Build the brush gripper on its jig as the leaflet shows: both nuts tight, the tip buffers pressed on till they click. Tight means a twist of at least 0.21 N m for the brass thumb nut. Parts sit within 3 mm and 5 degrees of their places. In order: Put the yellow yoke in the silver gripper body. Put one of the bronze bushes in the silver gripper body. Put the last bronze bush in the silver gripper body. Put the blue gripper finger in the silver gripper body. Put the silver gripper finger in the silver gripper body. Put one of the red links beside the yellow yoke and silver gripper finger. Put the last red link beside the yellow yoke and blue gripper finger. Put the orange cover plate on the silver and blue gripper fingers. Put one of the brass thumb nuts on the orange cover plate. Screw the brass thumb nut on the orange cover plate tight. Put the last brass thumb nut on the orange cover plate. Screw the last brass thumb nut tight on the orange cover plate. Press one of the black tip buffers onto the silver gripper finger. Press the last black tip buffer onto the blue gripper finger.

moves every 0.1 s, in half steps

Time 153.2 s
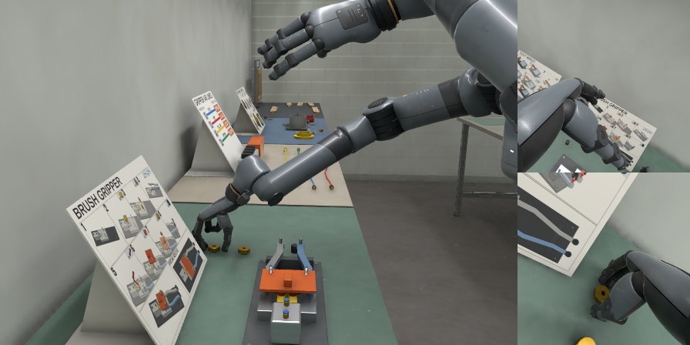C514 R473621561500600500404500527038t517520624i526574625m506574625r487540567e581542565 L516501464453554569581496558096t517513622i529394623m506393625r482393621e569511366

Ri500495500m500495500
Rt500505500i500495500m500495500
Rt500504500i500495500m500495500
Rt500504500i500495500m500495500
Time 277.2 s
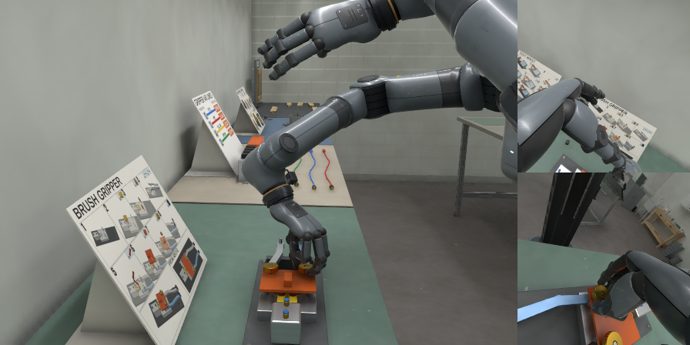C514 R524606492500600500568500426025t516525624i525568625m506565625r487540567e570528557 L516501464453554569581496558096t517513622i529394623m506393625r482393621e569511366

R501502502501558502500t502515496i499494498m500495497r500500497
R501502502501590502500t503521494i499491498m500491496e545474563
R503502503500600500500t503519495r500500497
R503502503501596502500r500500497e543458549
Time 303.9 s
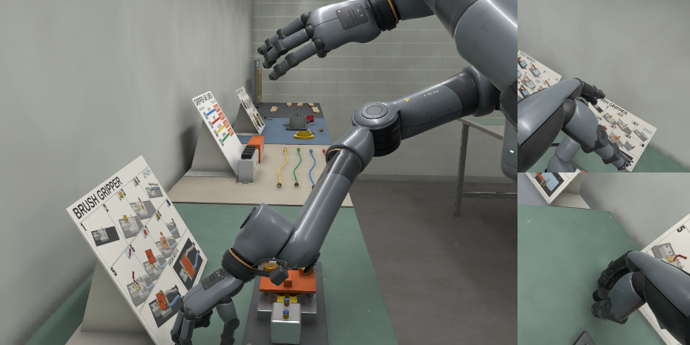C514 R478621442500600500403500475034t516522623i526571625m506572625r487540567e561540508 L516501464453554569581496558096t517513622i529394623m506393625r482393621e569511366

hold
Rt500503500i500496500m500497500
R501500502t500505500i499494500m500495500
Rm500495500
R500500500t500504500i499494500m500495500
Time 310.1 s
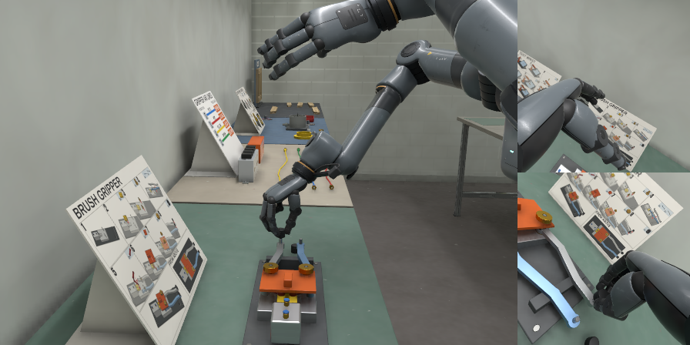C514 R515605545496600495403495475012t516529623i524558625m506558624r486543556e606509586 L516501464453554569581496558096t517513622i529394623m506393625r482393621e569511366

hold
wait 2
R498502501
hold
R500504500
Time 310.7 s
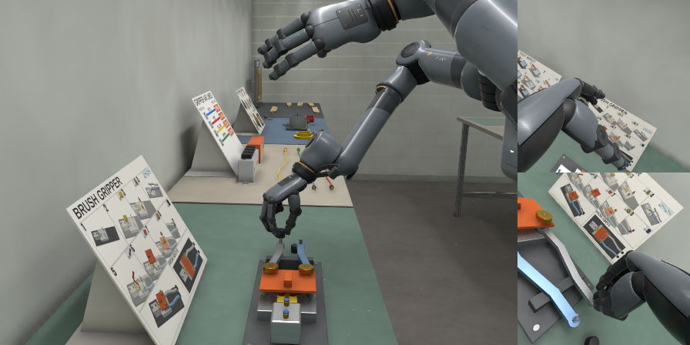C514 R515606545496600495403495475012t516529623i524558625m506558624r486543556e606509586 L516501464453554569581496558096t517513622i529394623m506393625r482393621e569511366

hold
R500504500
hold
R499504498
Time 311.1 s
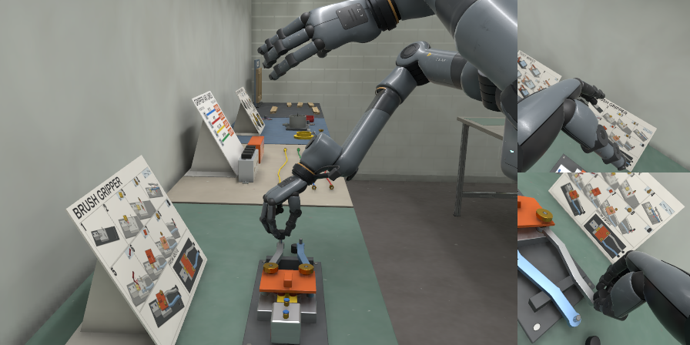C514 R515606545496600495403495475012t516529623i524558625m506558624r486543556e606509586 L516501464453554569581496558096t517513622i529394623m506393625r482393621e569511366

R499506498
R500510500
R502508499
R502506499
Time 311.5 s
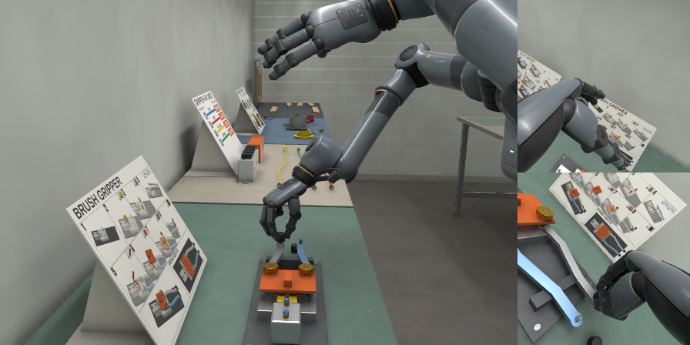C514 R515608545496600495403495475012t516529623i524558625m506558624r486543556e605511586 L516501464453554569581496558096t517513622i529394623m506393625r482393621e569511366

hold
R500502500
hold
hold
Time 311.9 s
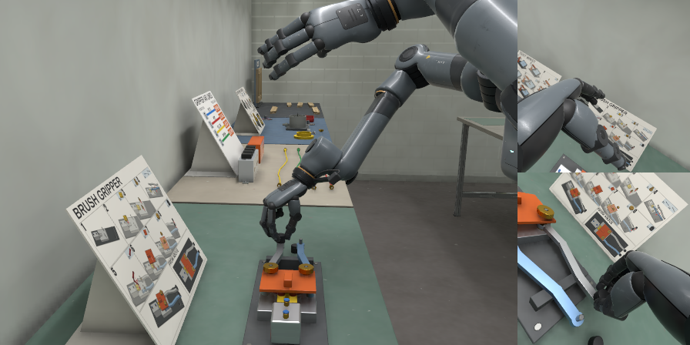C514 R515609545496600495403495475012t516529623i524558625m506558624r486543556e605511586 L516501464453554569581496558096t517513622i529394623m506393625r482393621e569511366

R500500500t505526491i499484493m500490496
R500504500499500498500t505527490i499483493
hold
R498504501
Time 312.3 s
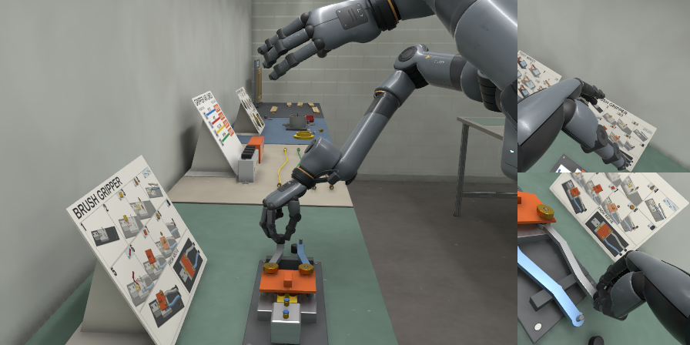C514 R515609545497600495403496475012t516529623i524558625m506558625r486543556e605511585 L516501464453554569581496558096t517513622i529394623m506393625r482393621e569511366

R500506500
R500506500
R500508500
hold
hold
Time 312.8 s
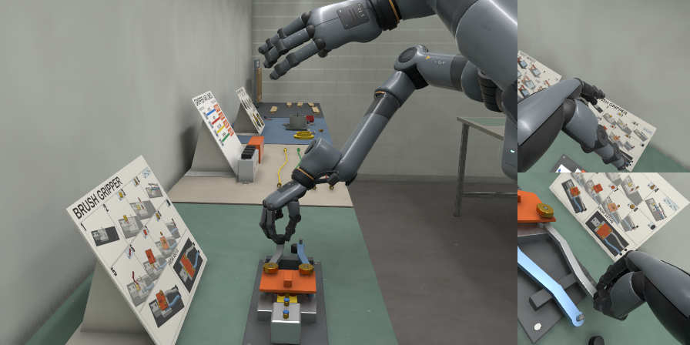C514 R515610545497600495403495475012t516529623i524558625m506558624r486543556e604512585 L517501464453554569581496558096t517513622i529394623m506393625r482393621e569511366

hold
R500502500
R502498499
R500496500
R500494500
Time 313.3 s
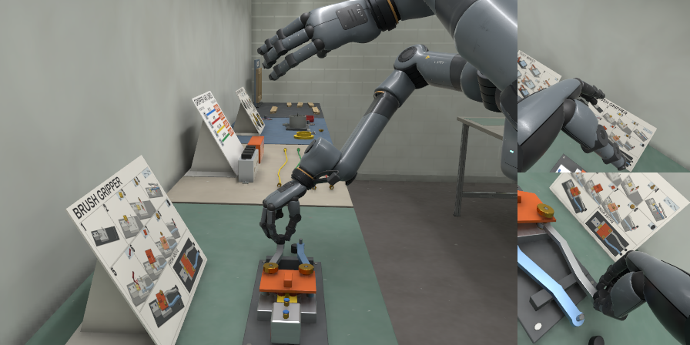C514 R515609545497600495403496475012t516529623i524558625m506558625r486543556e605511585 L516501464453554569581496558096t517513622i529394623m506393625r482393621e569511366

R500492500
hold
hold
hold
hold
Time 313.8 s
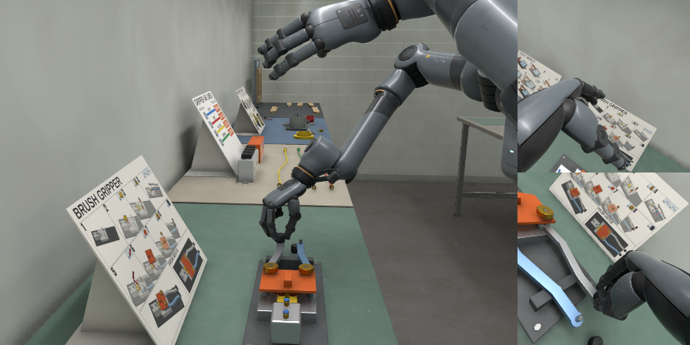C514 R515608545497600495403496475012t516529623i524558625m506558625r486543556e605511585 L516501464453554569581496558096t517513622i529394623m506393625r482393621e569511366

R500502500501500502500
R498504501
R498504501499500503500
R498502501
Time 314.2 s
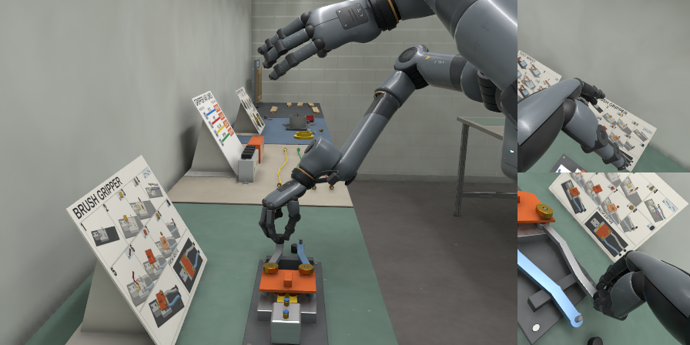C514 R514609545496600495403494475012t516529623i524558625m506558625r486543556e605512586 L516501464453554569581496558096t517513622i529394623m506393625r482393621e569511366

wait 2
Rt503520494i499487495m500492497
Rt501507499i500495499m500497499
Rt500499500i500501500m500501500
Rt500499500i500501500m500501500
Rt500499500i500502500m500502500
Rt500498500i500502500m500502500
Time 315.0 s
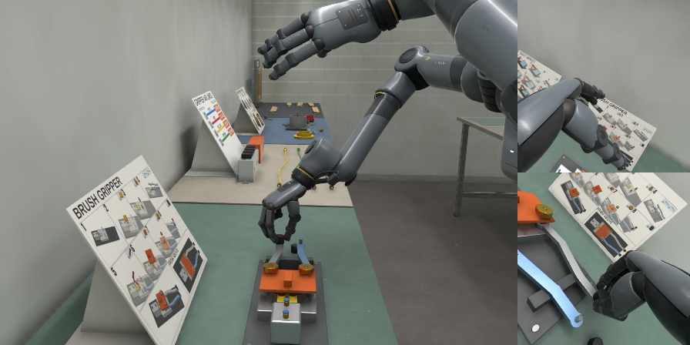C514 R514609545495600495403494475017t516527624i525560625m506560625r486543556e605512586 L516501464453554569581496558096t517513622i529394623m506393625r482393621e569511366

Rt500495499i501507499m500507499r500499502
Ri501508499m500508499r500499505
Rt501499500i501506500m500506500r500498507
Rt501502500r500498506
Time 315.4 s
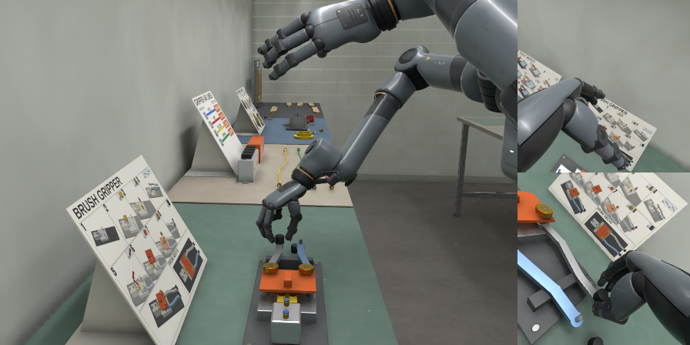C514 R514609545495600495403494475029t516523623i525568624m506568624r487541561e605512586 L516501464453554569581496558096t517513622i529394623m506393625r482393621e569511366

Rr500499505
hold
Rr500500502
Rt500500501
Rr500500501
R500498500
